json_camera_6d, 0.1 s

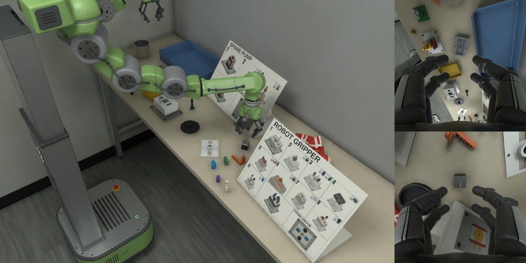R 218 -3 1531, 0 74 68, -92 -26 28, 42, tips 18 -29 147, 18 29 147, -18 29 147, -18 -29 146. L -231 -583 1824, 1 74 68, 93 -25 26, 40, tips 18 28 146, 18 -28 146, -18 -28 146, -18 28 147. Base. Camera 1124, -1 -74 -68
{"right": {"position": [0.218, -0.003, 1.531], "rotation": [-0.380, 0.627, -0.680, -0.925, -0.256, 0.282], "gripper": 0.042, "thumb": [0.018, -0.029, 0.147], "index": [0.018, 0.029, 0.147], "middle": [-0.018, 0.029, 0.147], "ring": [-0.018, -0.029, 0.146]}, "left": {"position": [-0.231, -0.583, 1.824], "rotation": [-0.362, -0.629, 0.687, 0.932, -0.249, 0.263], "gripper": 0.040, "thumb": [0.018, 0.028, 0.146], "index": [0.018, -0.028, 0.146], "middle": [-0.018, -0.028, 0.146], "ring": [-0.018, 0.028, 0.147]}, "base": [0.000, 0.000, 0.000]}

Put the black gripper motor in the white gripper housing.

{"right": {"position": [0.218, 0.008, 1.542], "rotation": [-0.374, 0.626, -0.684, -0.927, -0.246, 0.282], "gripper": 0.042, "thumb": [0.018, -0.028, 0.147], "index": [0.018, 0.029, 0.147], "middle": [-0.018, 0.029, 0.147], "ring": [-0.018, -0.029, 0.147]}, "left": {"position": [-0.231, -0.583, 1.824], "rotation": [-0.362, -0.629, 0.688, 0.932, -0.248, 0.264], "gripper": 0.040, "thumb": [0.018, 0.027, 0.146], "index": [0.018, -0.028, 0.146], "middle": [-0.018, -0.028, 0.146], "ring": [-0.018, 0.028, 0.146]}, "base": [0.000, 0.000, 0.000]}
